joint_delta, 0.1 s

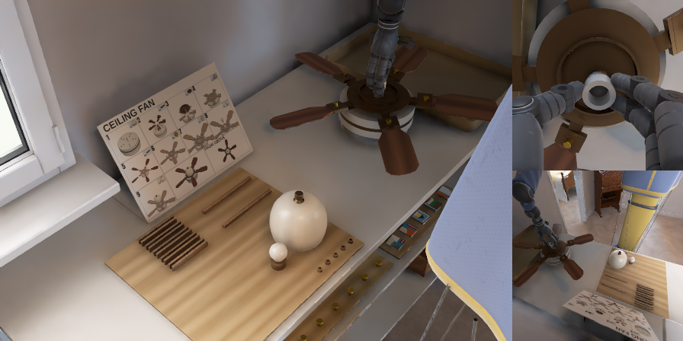R joints 87 43 -110 77 -68 4 8, 865 -402 970, 0 2 -100, -45 89 2, 30, tips 0 -27 177, 15 25 178, -15 25 178. Torso joints 916. Base. Camera -250 747 1996, 64 -39 -66, -55 -84 -3

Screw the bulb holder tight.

R498503505505500491577484t500515494i500489496m500489496 B500500500
